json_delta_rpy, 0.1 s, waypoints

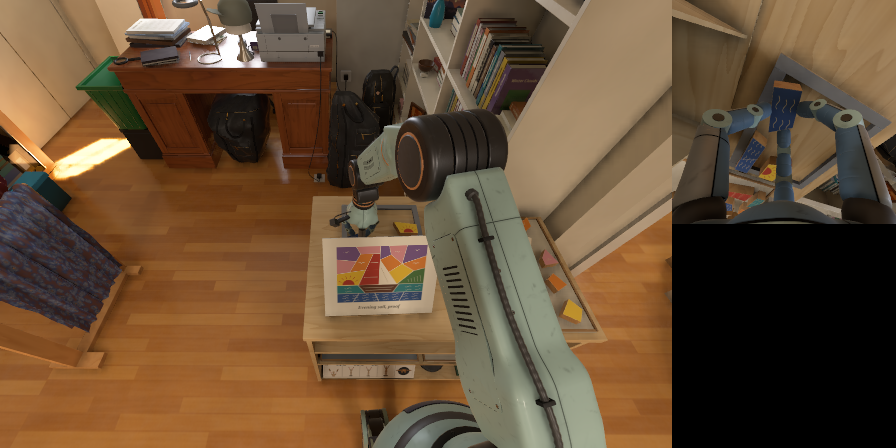R 547 129 71, -4 0 -100, 100 -4 -4, 32, tips 0 -24 146, 21 12 146, -20 11 146. Base. Camera 43 209 798, 60 -1 -80, -1 -100 0

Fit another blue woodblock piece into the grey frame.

{"arm": {"position": {"x": 0.0, "y": 0.1, "z": 0.1}, "rotation": {"roll": 0.0, "pitch": -0.5, "yaw": 0.1}, "grip": 0.12, "thumb": {"thumb_x": 0.0, "thumb_y": 2.5, "thumb_z": -1.1}, "index": {"index_x": -4.8, "index_y": -3.9, "index_z": -1.8}, "middle": {"middle_x": 1.3, "middle_y": -0.8, "middle_z": -0.8}}, "base": {"forward": 0.0, "left": 18.2, "turn_left": 0.0}}
